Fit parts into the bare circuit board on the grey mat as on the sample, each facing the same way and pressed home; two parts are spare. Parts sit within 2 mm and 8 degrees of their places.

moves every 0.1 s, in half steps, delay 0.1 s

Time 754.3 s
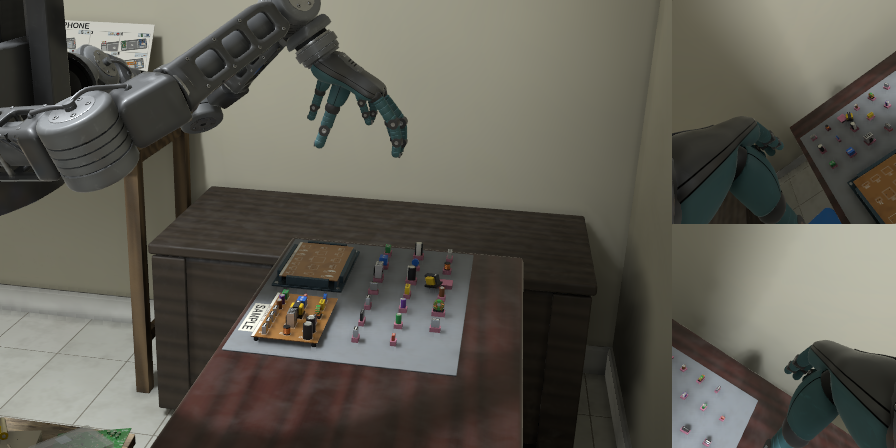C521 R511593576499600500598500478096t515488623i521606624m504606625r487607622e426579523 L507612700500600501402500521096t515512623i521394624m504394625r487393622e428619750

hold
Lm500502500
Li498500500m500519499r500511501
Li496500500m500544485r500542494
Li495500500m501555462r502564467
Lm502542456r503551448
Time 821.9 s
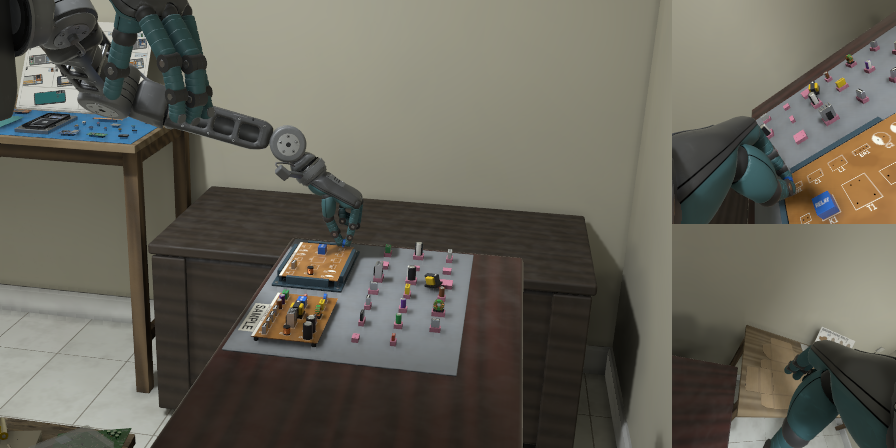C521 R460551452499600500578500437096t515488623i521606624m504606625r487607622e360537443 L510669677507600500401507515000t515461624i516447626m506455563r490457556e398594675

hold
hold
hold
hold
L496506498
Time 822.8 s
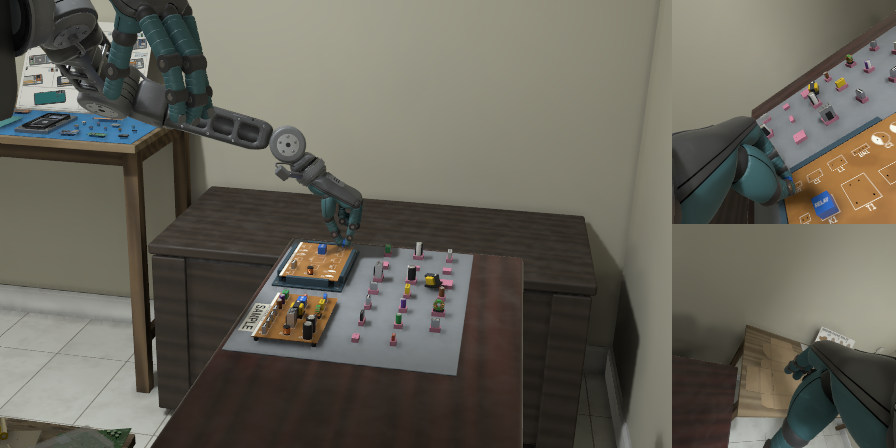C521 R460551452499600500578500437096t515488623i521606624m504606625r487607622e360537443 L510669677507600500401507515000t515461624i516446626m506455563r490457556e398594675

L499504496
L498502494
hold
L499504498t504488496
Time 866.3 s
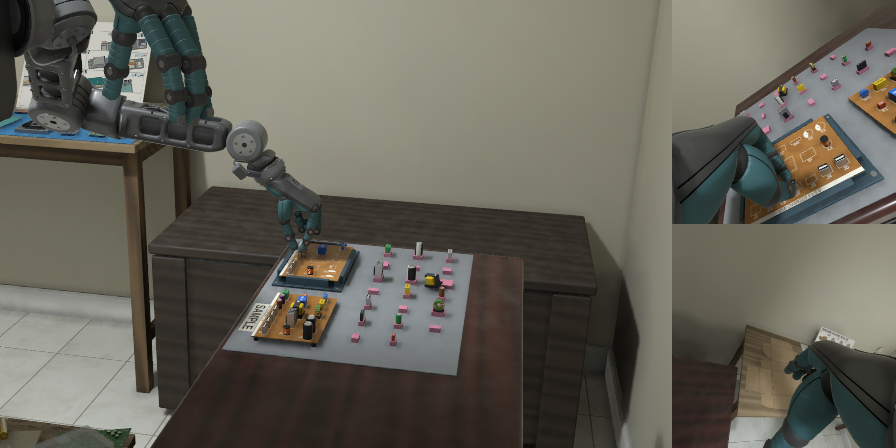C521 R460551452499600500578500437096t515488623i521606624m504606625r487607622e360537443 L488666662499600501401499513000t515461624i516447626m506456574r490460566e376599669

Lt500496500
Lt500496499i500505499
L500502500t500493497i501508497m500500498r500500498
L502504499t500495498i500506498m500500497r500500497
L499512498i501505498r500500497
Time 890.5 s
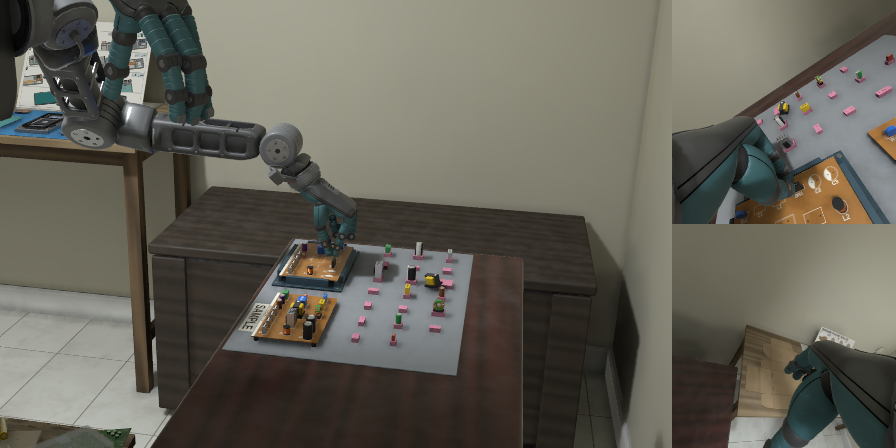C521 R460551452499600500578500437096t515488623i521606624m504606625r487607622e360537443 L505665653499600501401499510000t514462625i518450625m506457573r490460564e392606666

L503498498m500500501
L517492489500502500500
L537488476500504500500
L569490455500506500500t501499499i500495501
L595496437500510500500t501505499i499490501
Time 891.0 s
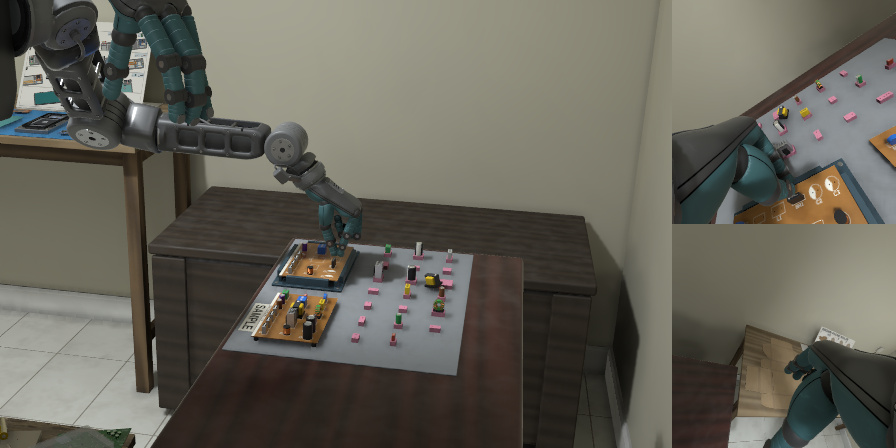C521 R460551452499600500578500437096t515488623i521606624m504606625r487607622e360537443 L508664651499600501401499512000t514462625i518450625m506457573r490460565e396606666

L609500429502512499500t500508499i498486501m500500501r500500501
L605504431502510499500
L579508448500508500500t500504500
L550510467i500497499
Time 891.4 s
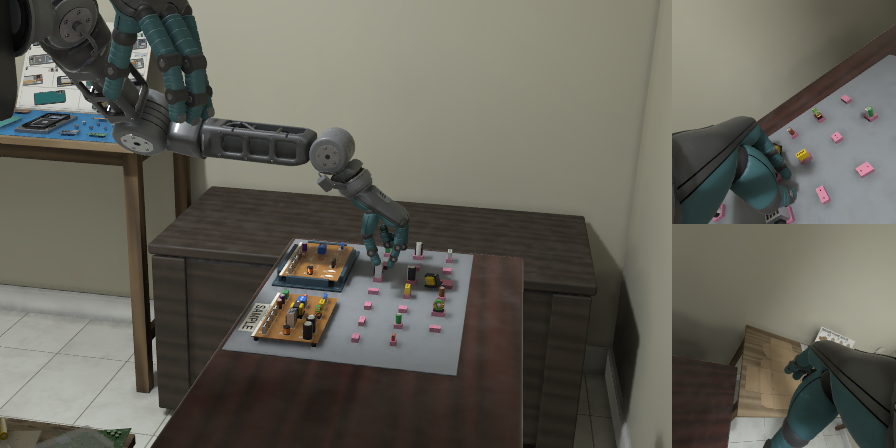C521 R460551452499600500578500437096t515488623i521606624m504606625r487607622e360537443 L530664636499600501402499519005t514468624i516440626m506457574r490460566e419607660

L522508486499502498500i500499500
Li499500500
Li499500500
hold
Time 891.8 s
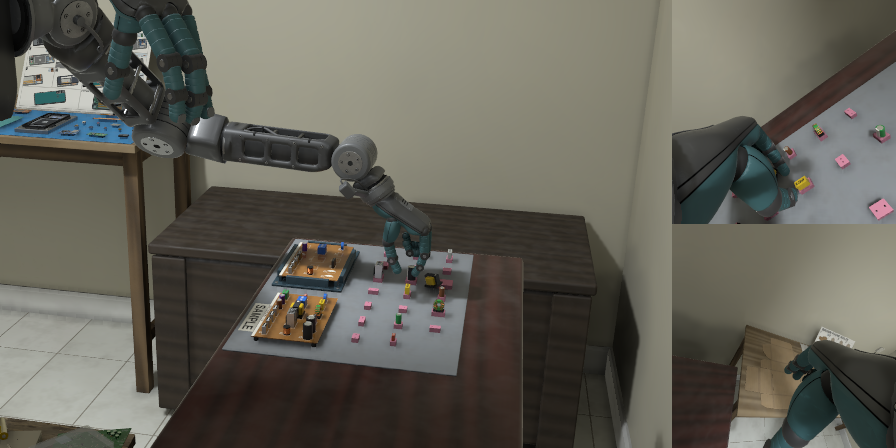C521 R460551452499600500578500437096t515488623i521606624m504606625r487607622e360537443 L537665632500600501402500521008t515469624i516437626m506457574r490460566e426606657

hold
Lt500499501
L500502500
hold
L499502498
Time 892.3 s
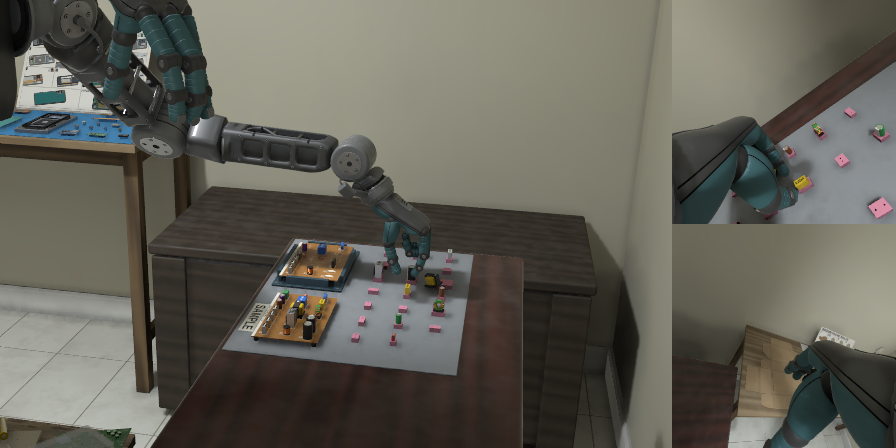C521 R460551452499600500578500437096t515488623i521606624m504606625r487607622e360537443 L537665632500600501402500521007t515469625i515437626m506457574r490460566e426607656

hold
hold
hold
L504512492
L507524486
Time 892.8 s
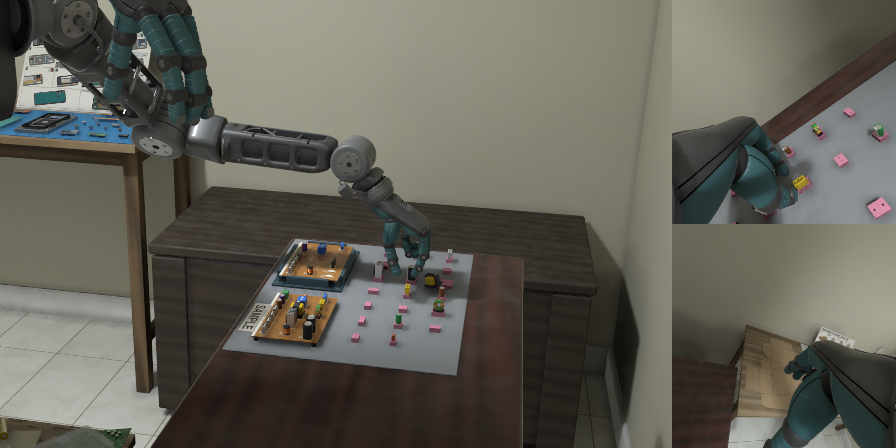C521 R460551452499600500578500437096t515488623i521606624m504606625r487607622e360537443 L537666632500600501402500521007t515468625i515437626m506457574r490460566e426607656

L506526487
L502522496t501494500i501505500
L500516500
L500510500t500494500i500505500
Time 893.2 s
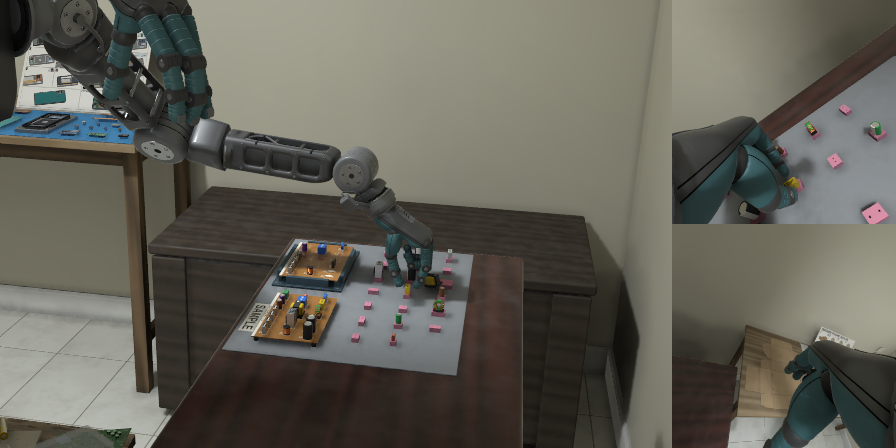C521 R460551452499600500578500437096t515488623i521606624m504606625r487607622e360537443 L538671630500600501402500521005t515467625i515438626m506457574r490460566e427608654

Lt500494500i500505500
L500502500t500499500i501505500
Lt500496499i500504499
Lt500491497i501507497m500500498r500500498
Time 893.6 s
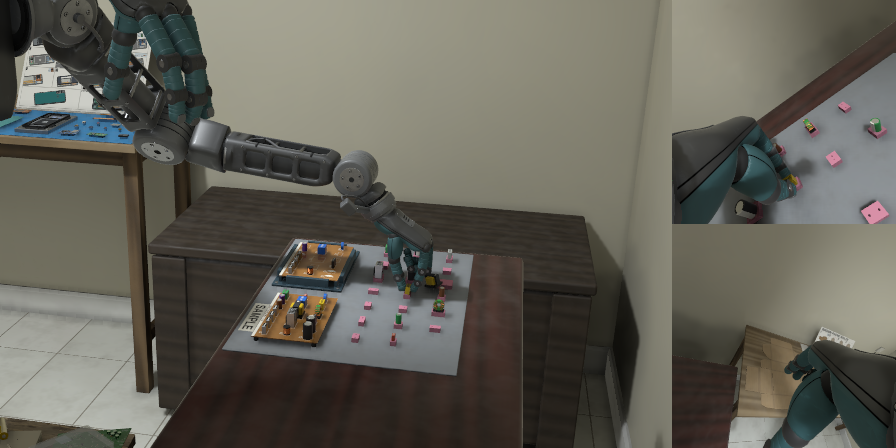C521 R460551452499600500578500437096t515488623i521606624m504606625r487607622e360537443 L538672630500600501402500521000t515463626i516443627m506457574r490460566e427608653

L500500500t501488495i501508496m500500497r500500497
L500490500t501489496m500500497
L498476501t501489497i502511497m500500497r500500497
L488462515m500500497r500500497
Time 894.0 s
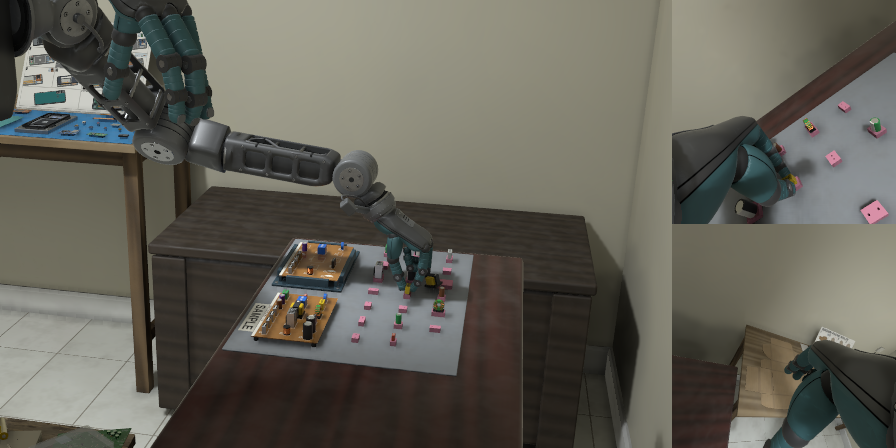C521 R460551452499600500578500437096t515488623i521606624m504606625r487607622e360537443 L538671630500600501402500521000t515461624i516443626m506456572r490460564e427608653

L474456534501498497500m500500497
L454464561499496496500m500500497r500500497
L435474583499496496500
L422486597498496494500m500500497r500499497
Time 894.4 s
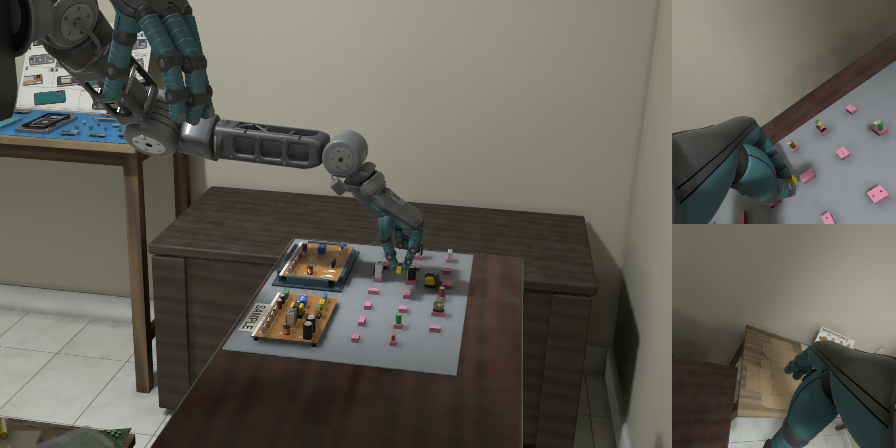C521 R460550452499600500578500437096t515488623i521606624m504606625r487607622e360537443 L532663637502600501402502520000t515461625i516443626m506456568r490460560e420606660

L420498600498496494500
L422514599498494494500t502489496m500500497r500499498
L429526592498494494500
L448530570
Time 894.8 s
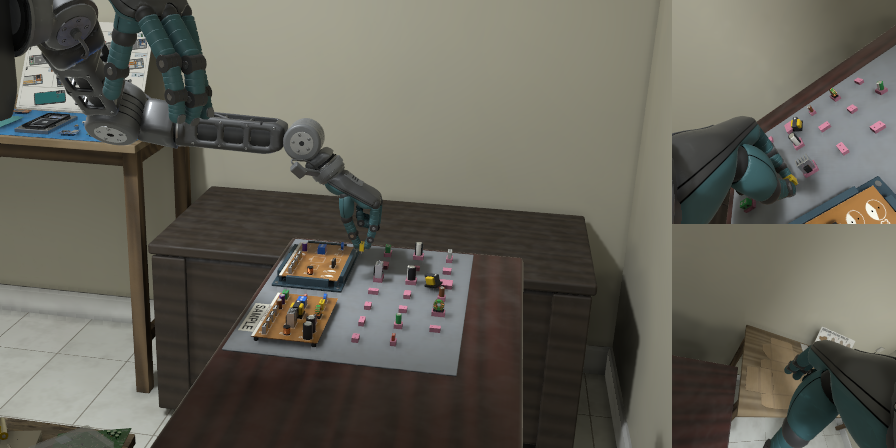C521 R460551452499600500578500437096t515488623i521606624m504606625r487607622e360537443 L516662658507600500402507516000t515461625i516443626m507456565r490459557e400604668

L466526544499498498500m500499498r500499499
L487514520
hold
hold
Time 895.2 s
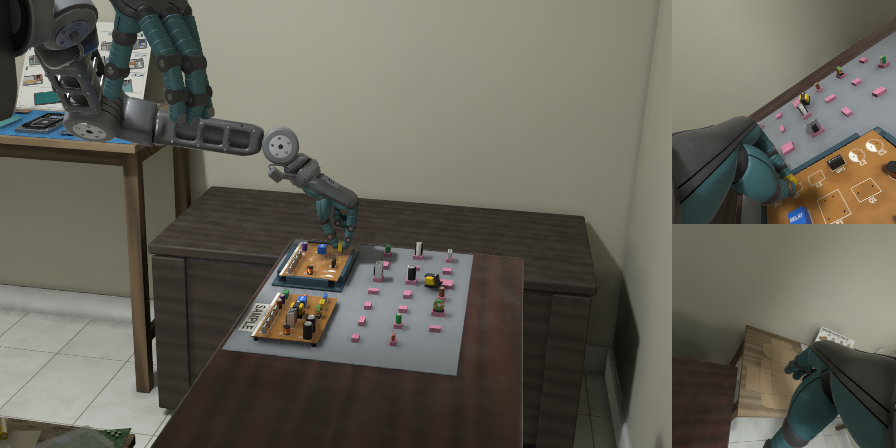C521 R460551452499600500578500437096t515488623i521606624m504606625r487607622e360537443 L507667669509600499401509515000t515461625i516443626m507455563r490458556e392603669

hold
hold
hold
L501500497
hold
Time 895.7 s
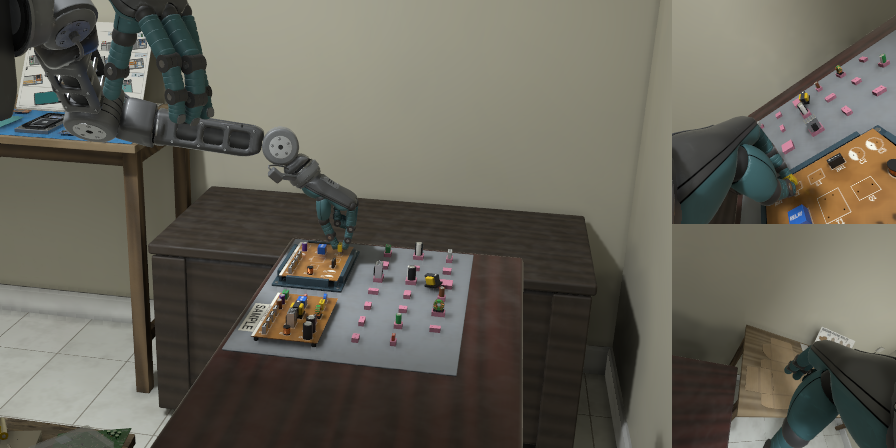C521 R460551452499600500578500437096t515488623i521606624m504606625r487607622e360537443 L507667669509600499401509514000t515461625i516443626m507455563r490457556e392603669

hold
L500500500
hold
L500500500501500497500
L498502501500504493500
L496506501501506490500
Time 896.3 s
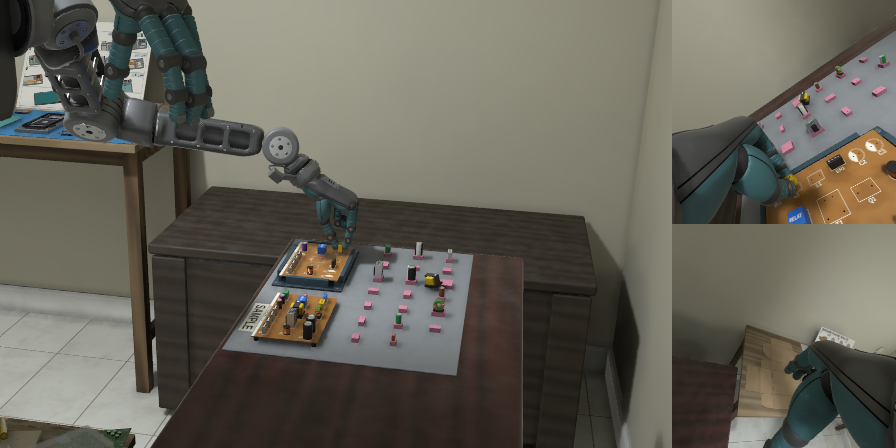C521 R460551452499600500578500437096t515488623i521606624m504606625r487607622e360537443 L508667669509600499401509515000t515461625i516443626m507455563r490457556e392603668

L497506502502504492500
L498506501
L500506500
L500504500
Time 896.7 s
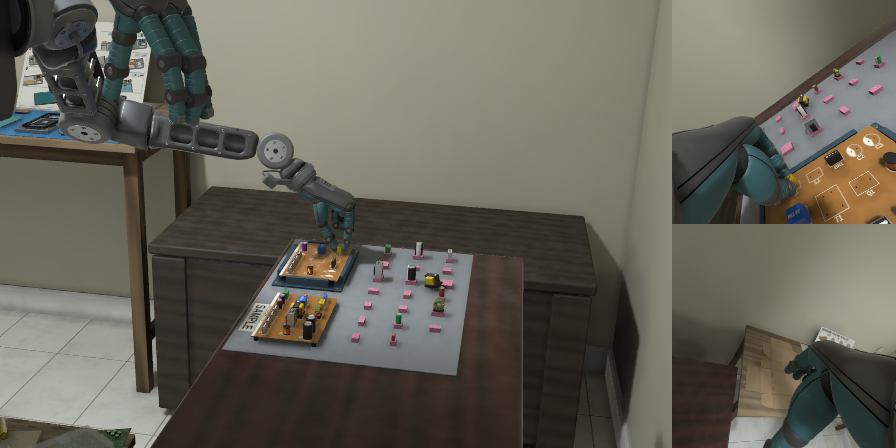C521 R460551452499600500578500437096t515488623i521606624m504606625r487607622e360537443 L507668669514599500403514518000t515461625i516443626m507455563r490457556e390604668

L500504500
hold
Lt502490497r500499500
hold
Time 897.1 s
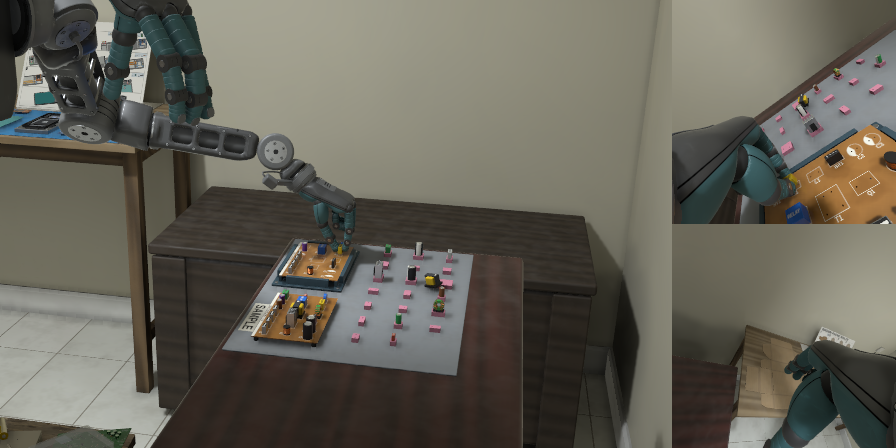C521 R460551452499600500578500437096t515488623i521606624m504606625r487607622e360537443 L507669669515599500403515518000t515461625i516443626m507455563r490457556e390604668

hold
L499500498
L497496499
L498496501502502503500
L500498500504502507500
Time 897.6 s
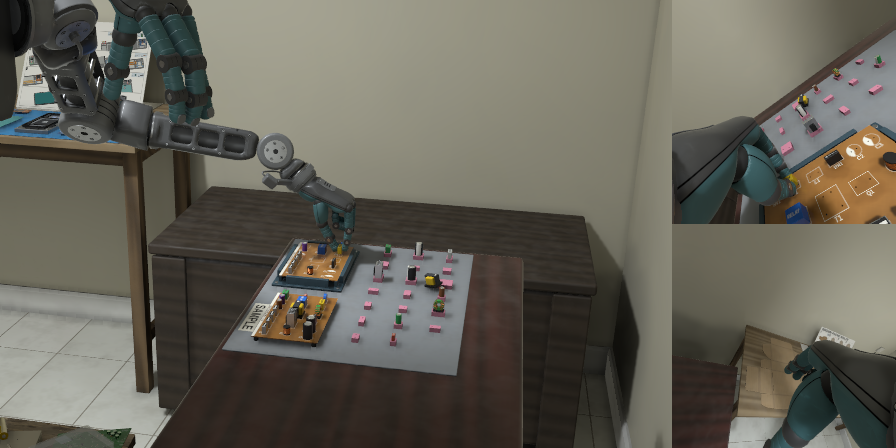C521 R460551452499600500578500437096t515488623i521606624m504606625r487607622e360537443 L507668669514599500403514518000t515461625i516443626m507455563r490457556e390604668

L502502499
L500506500
L500506500
hold
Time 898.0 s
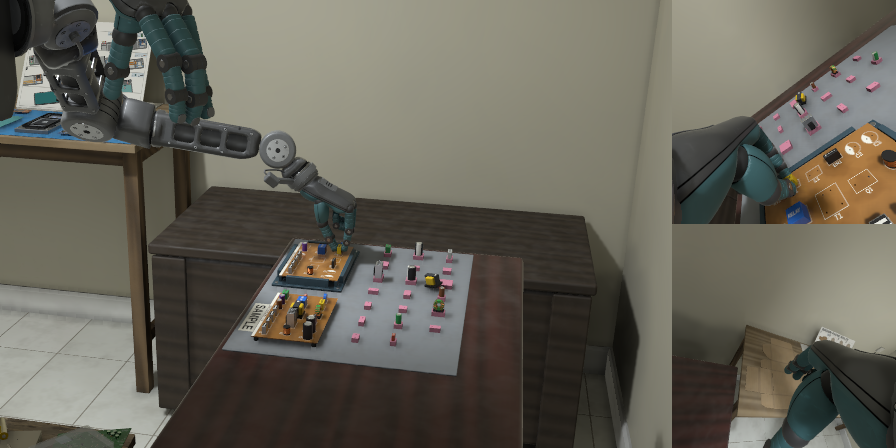C521 R460551452499600500578500437096t515488623i521606624m504606625r487607622e360537443 L507669669511599501402511519000t515461625i516443626m507455563r490457556e391603669

hold
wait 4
L499500503
hold
hold
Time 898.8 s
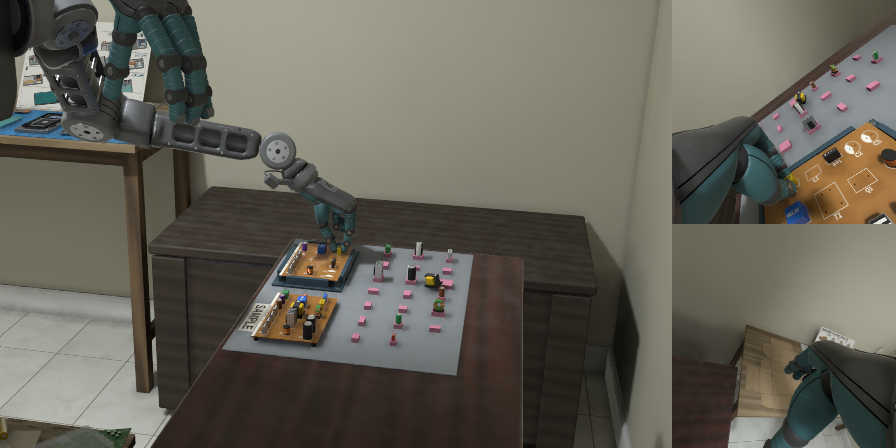C521 R460551452499600500578500437096t515488623i521606624m504606625r487607622e360537443 L507669669512599501402511519000t516461625i516443626m507455563r490457556e391603669

hold
L500502500t501495498i500506498
L500504500t500501500i500501500
Lt500502500i500498500
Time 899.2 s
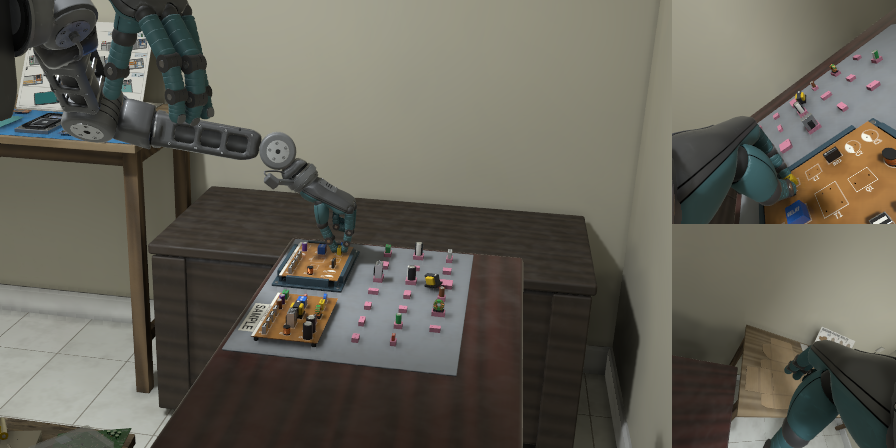C521 R460551452499600500578500437096t515488623i521606624m504606625r487607622e360537443 L507669669512599501402511519000t516462625i516443626m507455563r490457556e391603668

Lt500504500i500496500
Lt500506499i500494499m500500502r500501502
Lt499504499i499496499m500503504r500502506
Li499499500m500501507r500503507
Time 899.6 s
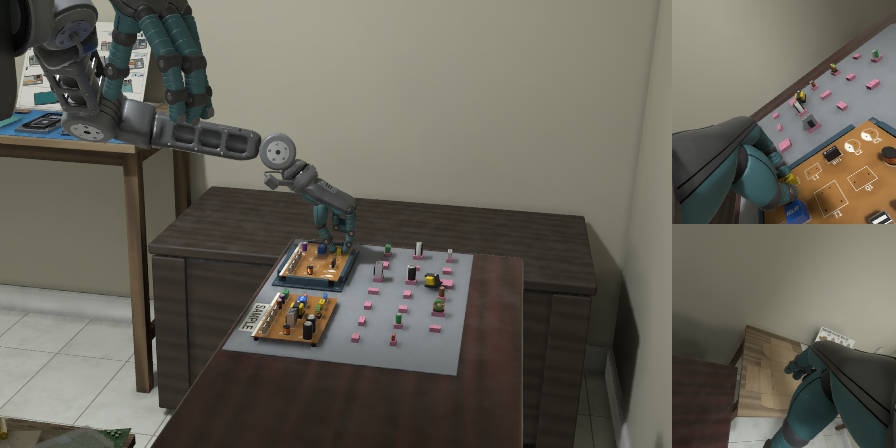C521 R460551452499600500578500437096t515488623i521606624m504606625r487607622e360537443 L507669669512599501402511519005t516467624i516439626m507455564r490457557e391603668

L500488500m500500504r500502506
L500472500i500501500m500500503r500501504
L502474499499498510500m500499504r500500503
L506488498499494524500t500498501i501506500m499500506
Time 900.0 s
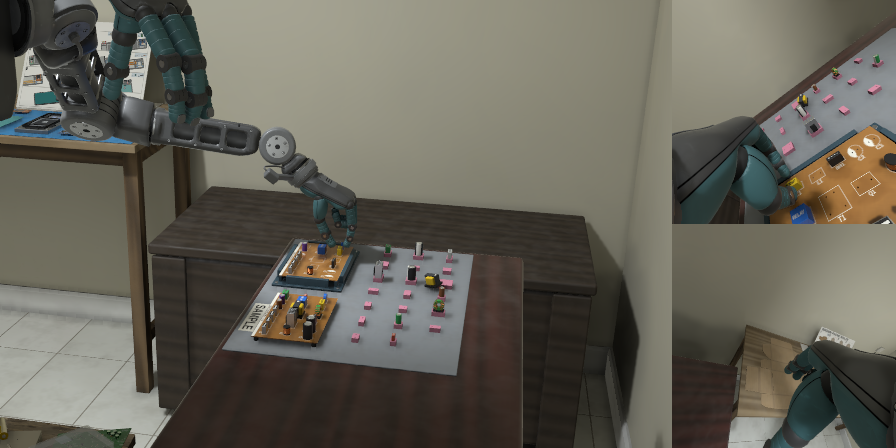C521 R460551452499600500578500437096t515488623i521606624m504606625r487607622e360537443 L507666669511599501402510518005t515468624i515439626m507457569r490460565e391602669

L507498500499494520500t500497501
L503502501t500496500i500507499
Lt500494500i501507499
L499502498501500502500t500494500
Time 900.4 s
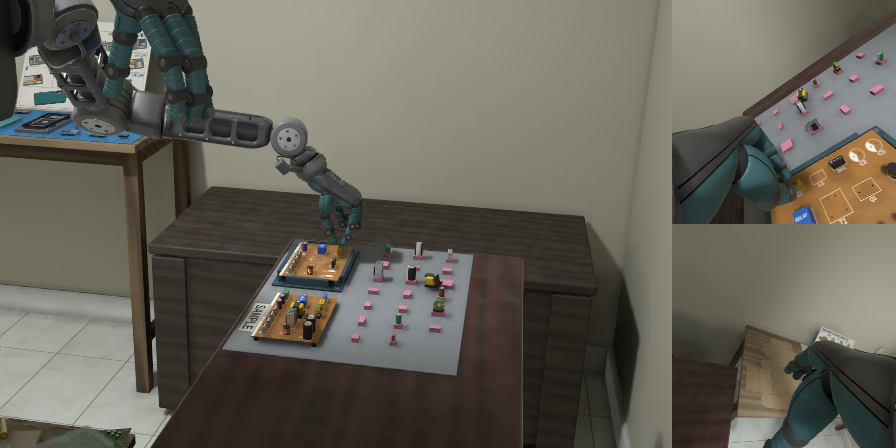C521 R460551452499600500578500437096t515488623i521606624m504606625r487607622e360537443 L507666669500600501401500515000t515465625i516445626m506457574r490460566e396600671

hold
Lt500496500
Lt501494498i501506498m500500499r500500499
Lt501490496i501510496m501500497r500500497
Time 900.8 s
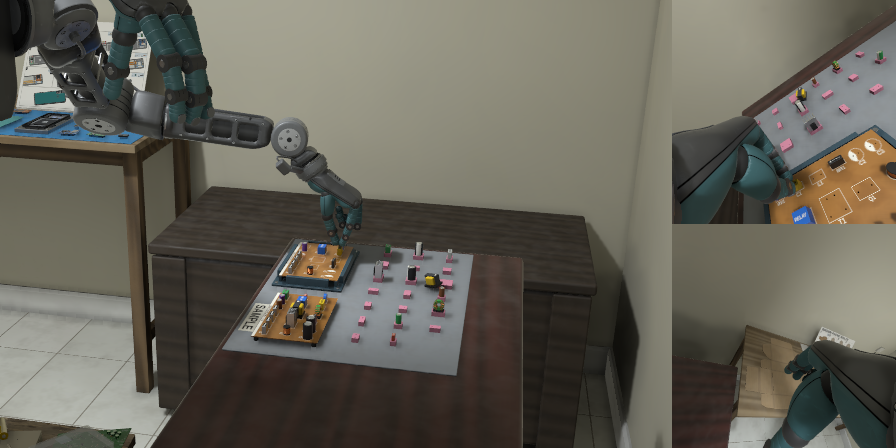C521 R460551452499600500578500437096t515488623i521606624m504606625r487607622e360537443 L507666669499600501401499515000t515460625i517448626m506457574r490460566e396600671

L500502500t501495498i501506498
L502504499m500500497r500500497
L500510500m500500497r500500497
L494520499499500498500m500500497r500499498
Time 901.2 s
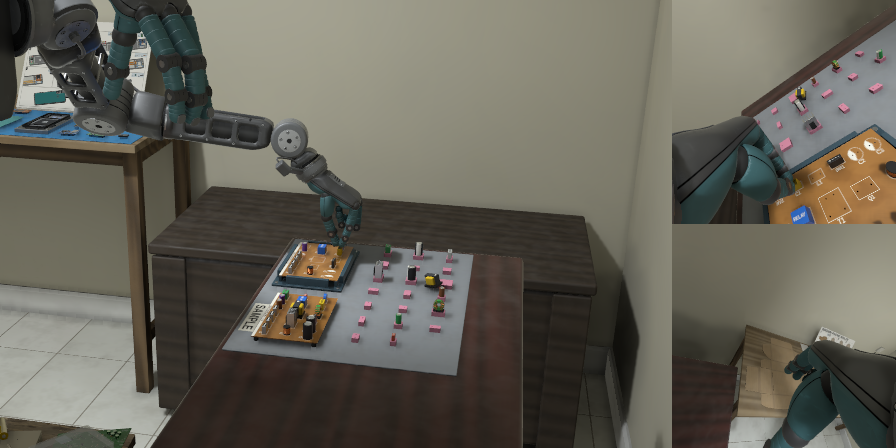C521 R460551452499600500578500437096t515488623i521606624m504606625r487607622e360537443 L507667669499600501401499515000t515460624i517449625m506456570r490460562e396601671

L486530500t500496499i500504499
L478540500t501492497i501508497
L474546500t502486495i502512495m500500498r500499498
L474546500t501491497i501506498m500500497
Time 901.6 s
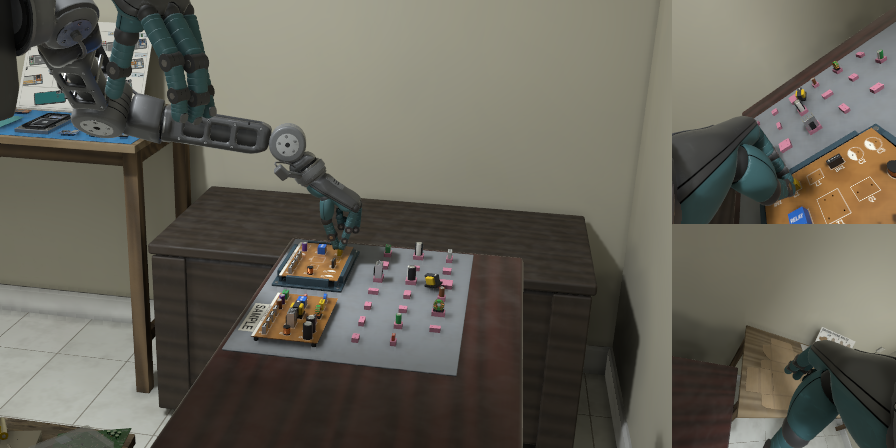C521 R461550452500600500578500437096t515488623i521606624m504606625r487607622e360537443 L508668669502600500401502515000t515461625i517451625m506456569r490459561e395602670

Lm500499498
hold
Lm500500501r500501501
L478534500
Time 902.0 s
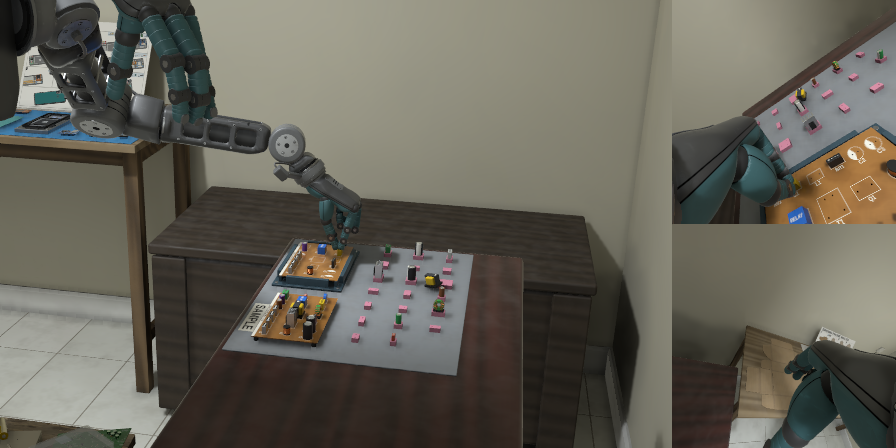C521 R461551452500600500578500437096t515488623i521606624m504606625r487607622e360537443 L508668669503600500401503515000t515462625i517452625m506456566r490458559e394602670

L491506501
L498486501
L503486501t501490497i501507497
Lt501489497i501508497
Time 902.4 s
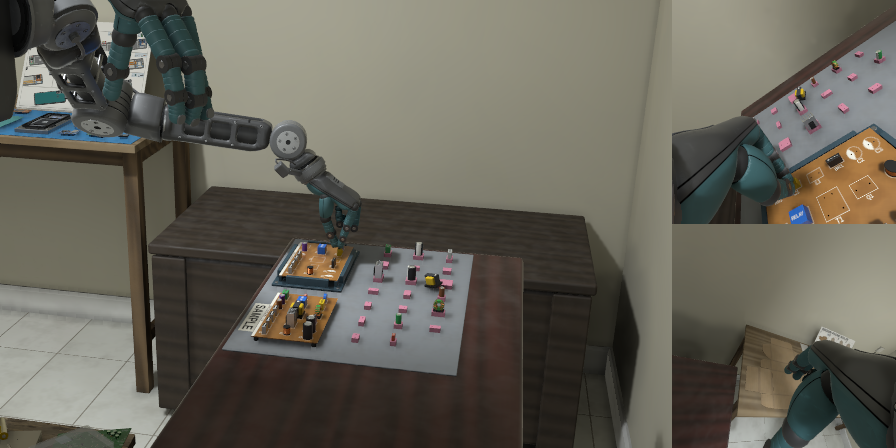C521 R460551452499600500578500437096t515488623i521606624m504606625r487607622e360537443 L507666669500600501401500515000t514461624i517450625m506456567r490459560e395601670

Lt502488497i502509497m500500499r500499499
Lt502487496i502510496r500499498
L508496504t502489496i502510496r500499499
L527490516500502500500t501496498i500503498m500500502r500501502
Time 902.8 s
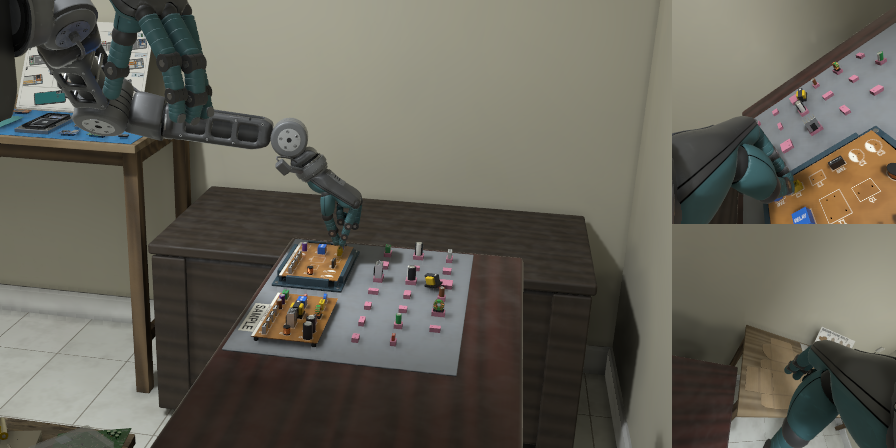C521 R460550452499600500578500437096t515488623i521606624m504606625r487607622e360537443 L508666669500600501401500515000t514459625i517450625m506456566r490458559e396601671

L554488531500504500500t501505500i499493500m500500506r500501505
L588496550500508500500t500510500i498488500m500501507r500501506
L601502556500508500500m500500506r500501505
L585504545502506499500t500506500m500500502
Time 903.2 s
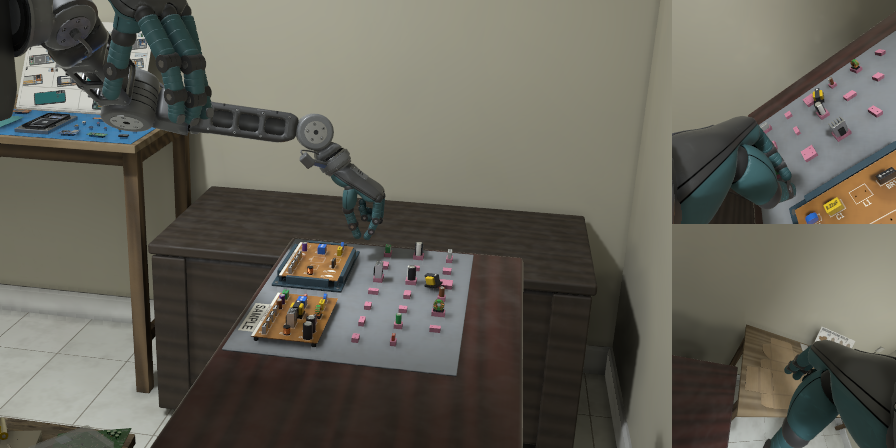C521 R460551452499600500578500437096t515488623i521606624m504606625r487607622e360537443 L522664677499600500402499519001t515465624i516442625m506457573r490459564e409599671

L549510528m500500501
L518510512
hold
hold
